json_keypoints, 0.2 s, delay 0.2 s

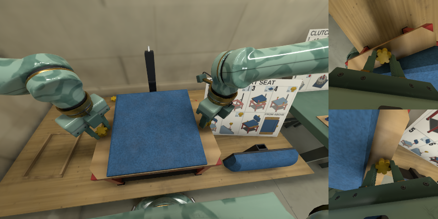R 376 -187 226, 0 -1 -100, 54 -84 0, 35. L 376 182 228, 0 -1 -100, 78 -62 0, 35. Base. Camera 173 -11 569, 62 -7 -78, -11 -99 0
{"right": {"points": [375.7, -186.2, 345.6, 360.7, -163.6, 225.5, 390.4, -210.4, 225.7]}, "left": {"points": [376.0, 183.2, 348.4, 397.4, 165.0, 228.5, 354.2, 199.4, 228.3]}, "base": [0.0, 0.0, 0.000]}

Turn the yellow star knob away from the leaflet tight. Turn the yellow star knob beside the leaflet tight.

{"right": {"points": [375.4, -180.3, 346.0, 383.7, -158.6, 226.0, 368.6, -203.0, 226.1]}, "left": {"points": [377.3, 186.8, 349.2, 379.2, 163.0, 229.4, 377.4, 208.3, 229.0]}, "base": [0.0, 0.1, 0.000]}
